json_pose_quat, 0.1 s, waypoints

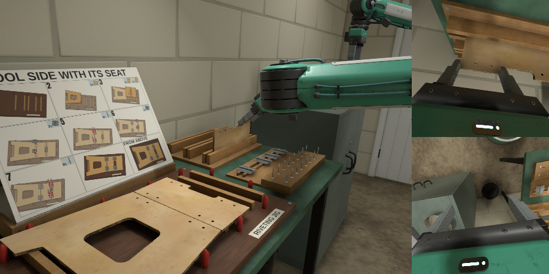R 458 -345 319, 0 0 -100, 0 100 0, 110. L 719 8 101, 71 0 -70, 0 100 0, 79. Base. Camera 218 972 338, 56 -78 -27, -81 -59 4
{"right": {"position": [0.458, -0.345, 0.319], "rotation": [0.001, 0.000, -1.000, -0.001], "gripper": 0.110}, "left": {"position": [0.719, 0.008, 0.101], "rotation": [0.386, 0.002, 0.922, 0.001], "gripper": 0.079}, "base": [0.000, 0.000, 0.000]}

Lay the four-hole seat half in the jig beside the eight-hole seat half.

{"right": {"rotation": [0.001, 0.000, -1.000, 0.000]}, "left": {"position": [0.719, 0.009, 0.138], "rotation": [0.383, 0.004, 0.924, -0.001], "gripper": 0.069}}
